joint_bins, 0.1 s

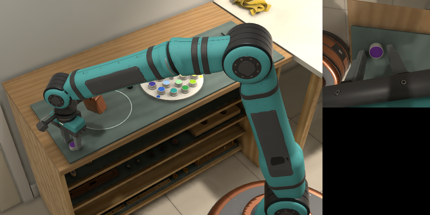R joints -58 14 101 0 64 116, 434 602 37, 0 0 -100, 85 53 0, 40. Camera -590 687 1123, 68 -26 -69, -38 -93 -2

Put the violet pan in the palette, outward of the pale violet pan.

128 128 128 128 128 128 93
